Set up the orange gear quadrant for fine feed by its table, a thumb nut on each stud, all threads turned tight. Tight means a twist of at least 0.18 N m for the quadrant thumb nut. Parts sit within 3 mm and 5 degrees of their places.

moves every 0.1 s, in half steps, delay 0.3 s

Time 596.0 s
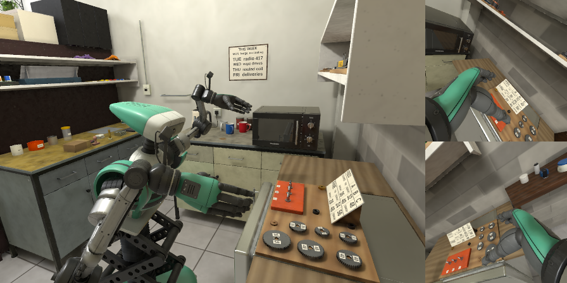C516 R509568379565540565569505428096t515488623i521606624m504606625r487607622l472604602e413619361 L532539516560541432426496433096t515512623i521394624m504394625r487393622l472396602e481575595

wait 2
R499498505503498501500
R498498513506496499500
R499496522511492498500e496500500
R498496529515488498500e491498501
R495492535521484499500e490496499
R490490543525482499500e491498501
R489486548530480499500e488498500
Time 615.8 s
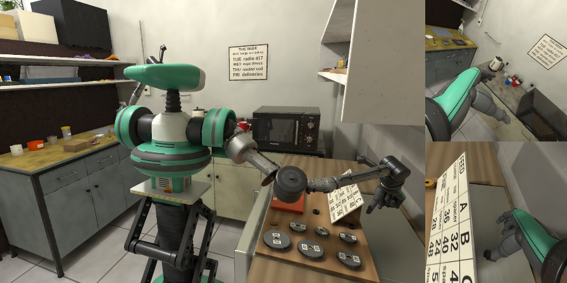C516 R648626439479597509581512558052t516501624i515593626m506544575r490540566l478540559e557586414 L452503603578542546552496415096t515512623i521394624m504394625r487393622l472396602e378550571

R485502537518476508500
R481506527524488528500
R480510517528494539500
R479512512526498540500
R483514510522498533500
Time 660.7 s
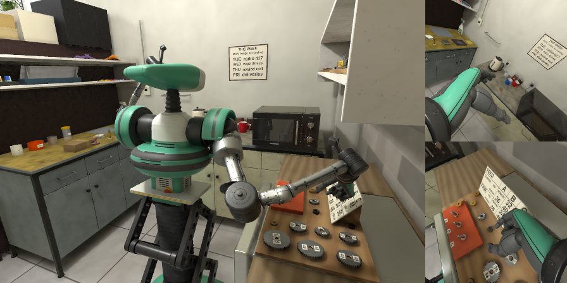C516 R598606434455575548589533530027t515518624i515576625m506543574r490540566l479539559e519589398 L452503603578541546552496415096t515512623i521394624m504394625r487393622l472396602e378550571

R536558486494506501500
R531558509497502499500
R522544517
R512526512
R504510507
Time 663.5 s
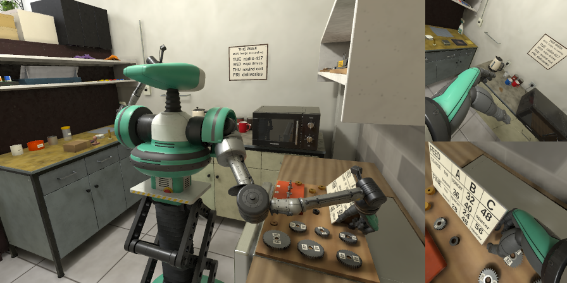C516 R615630425463579549592538509026t515518624i515574625m506543574r490540566l479539559e527594403 L452503603578541546552496415096t515512623i521394624m504394625r487393622l472396602e378550570

R463502492
R461504497
R460504503
R461504505i499500500
R461504509i499500500
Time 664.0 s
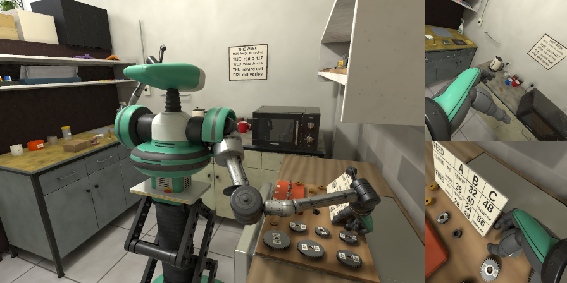C516 R609630424463579549592537510028t515518624i515577626m506543574r490540566l479539559e522595402 L452503603578542546552496415096t515512623i521394624m504394625r487393622l472396602e378550570

R462504511i499499499
R463504512
R466504513
R469502514
R480502509
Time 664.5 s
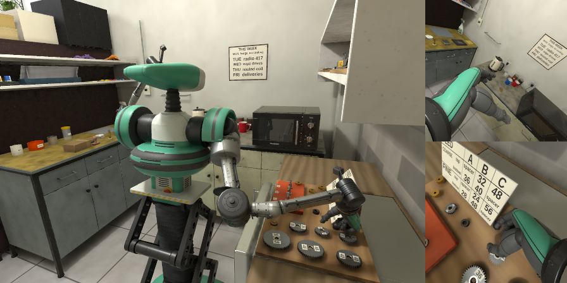C516 R599630425463579549592537509027t515518624i515576626m506543574r490540566l479539559e512597402 L452503603578542546552496415096t515512623i521394624m504394625r487393622l472396602e378550570

hold
hold
Ri500501501
R498502501
R498496501
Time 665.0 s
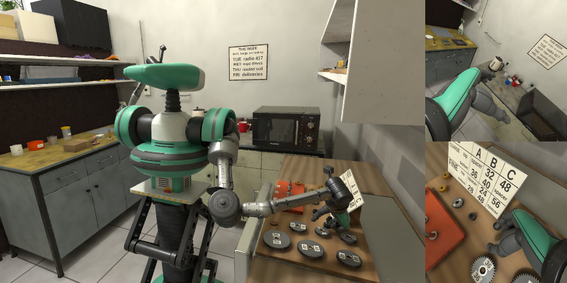C516 R594630428463579549592538509027t515518624i515575625m506543574r490540566l479539559e507598403 L452503603578541546552496415096t515512623i521394624m504394625r487393622l472396602e378550570

R500486500i500501500
R508472490
R513462483
R510456497
R500452519501498495500
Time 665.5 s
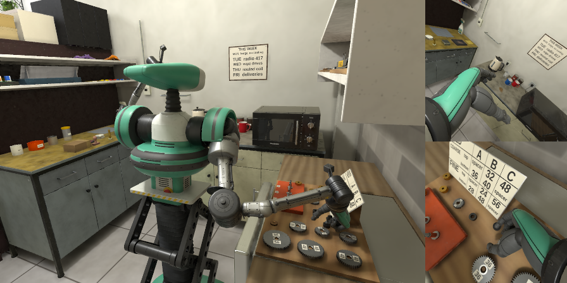C516 R594628427462579549592538510027t515518624i515576626m506543574r490540566l479539559e507597402 L452503603578542546552496415096t515512623i521394624m504394625r487393622l472396602e378550570

R486440550503494489500
R477430574502490485500
R474426590503490482500
R477428595504488479500
R485434604507486477500
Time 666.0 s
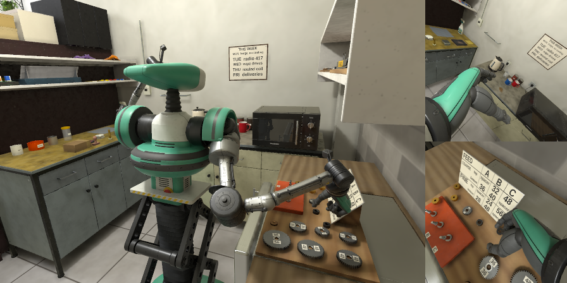C516 R594615433465580549593533512027t515518624i515576626m506543574r490540566l479539559e509595401 L452503603578542546552496415096t515512623i521394624m504394625r487393622l472396602e378550570

R494442615508484474500
R506452624508482470500
R515460631508482467500e551514512
R519466635509482464500
R520470637509480464500
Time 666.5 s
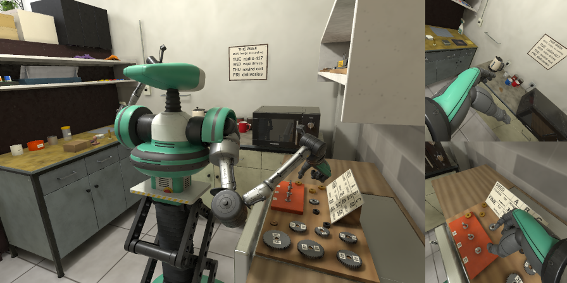C516 R590598460477584548596512525027t515518624i515576626m506543574r490540566l479539559e510598403 L452503603578542546552496415096t515512623i521394624m504394625r487393622l472396602e378550570

R519472638508478463500
R512474637510480462500
R500476637509480460500
R488480637509480460500
R474484636510480462500
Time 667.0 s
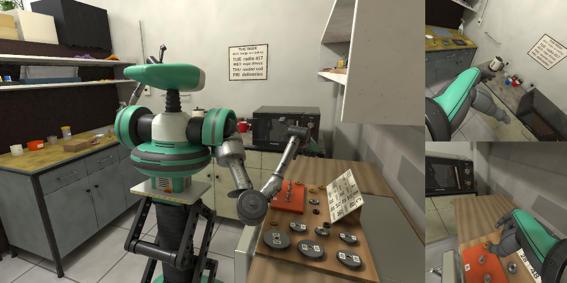C516 R595590496495586552588480542027t515518624i515576626m506543574r490540566l479539559e527601407 L452503603578542546552496415096t515512623i521394624m504394625r487393622l472396602e378550571

R461488635510480462500
R446492629510480462500
R436494624508480463500e562498554
R427498620507482465500
R420500617508482467500
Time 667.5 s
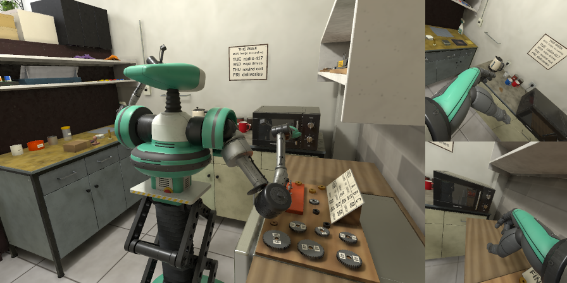C516 R589585531513580559567449554027t515518624i515576626m506543574r490540566l479539559e545601417 L452503603578542546552496415096t515512623i521394624m504394625r487393622l472396602e378550571

R417502614508484470500
R417504612507486473500
R422504607505486476500
R428502598505488481500
R444502578504492486500
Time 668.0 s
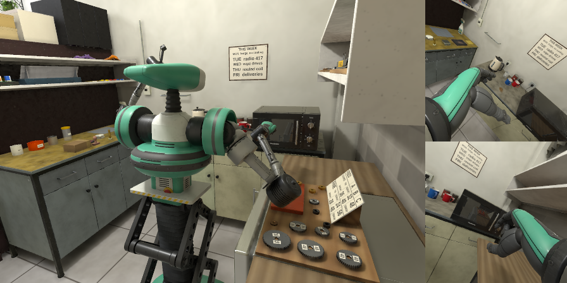C516 R569584562525570567540430559027t515518624i515576626m506543574r490540566l479539559e560602436 L452503603578542546553496415096t515512623i521394624m504394625r487393622l472396602e378550571

R462502553502494492500
R480502526
R493502509
R500502500500500500500
hold
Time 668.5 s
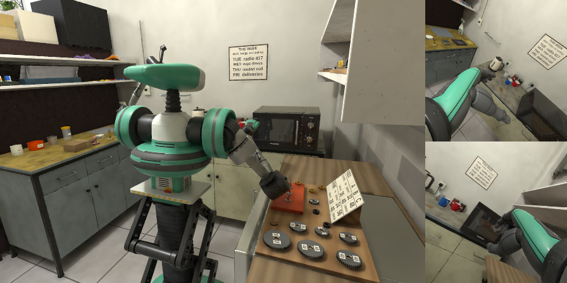C516 R555584582529565571526424559027t515518624i515576626m506543574r490540566l479539559e559609460 L452503603578542546553496415096t515512623i521394624m504394625r487393622l472396602e378550571

hold
B501501497
B502503491
B504506483
B505508476
R499500503 B507511469
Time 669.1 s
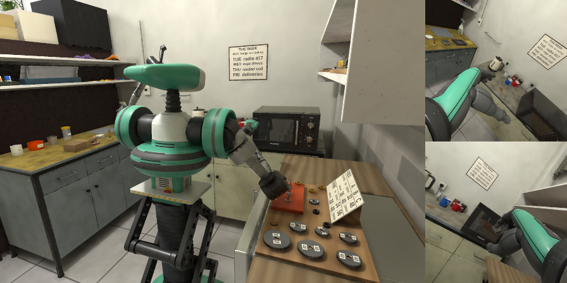C516 R554584583529564571526423559027t515518624i515576626m506543574r490540566l479539559e559610461 L452503603578541546552496415096t515512623i521394624m504394625r487393622l472396602e378550571

B509513463
B510515456
B511516450
B513518445
B515520440
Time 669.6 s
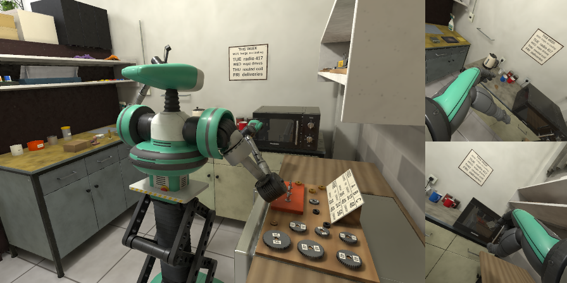C516 R560584578534564568530423557027t515518624i515576626m506543574r490540566l479539559e554610456 L460503607582542540545496411096t515512623i521394624m504394625r487393622l472396602e385550582

B516522434
B517524429
B518525425
B519526422
B520527419
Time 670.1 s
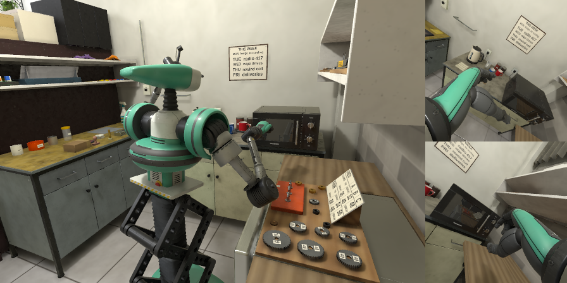C516 R573584566547564560541423550027t515518624i515576626m506543574r490540566l479539559e542610447 L480503613588541523527496404096t515512623i521394624m504394625r487393622l472396602e402550605

B521527417
B521528415
B521528413
B521529412
B522529412
